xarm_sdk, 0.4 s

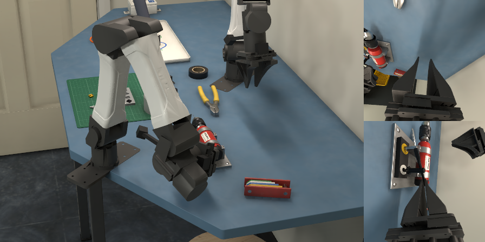R 256 -184 65, 3 94 -35, -3 35 94, 4. L 233 94 117, 27 -18 -95, 57 82 1, 24. Camera 943 -1187 846, -51 70 -50, 80 60 1
right.set_servo_cartesian([255.9, -183.6, 65.2, 110.6, 2.1, 178.7])
right.set_gripper_position(40)
left.set_servo_cartesian([232.6, 93.7, 117.0, 179.6, 19.0, 145.0])
left.set_gripper_position(273)

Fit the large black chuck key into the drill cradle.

right.set_servo_cartesian([255.0, -184.7, 56.1, 111.0, 1.5, 179.4])
right.set_gripper_position(0)
left.set_servo_cartesian([232.7, 93.4, 117.2, 179.6, 19.0, 145.1])
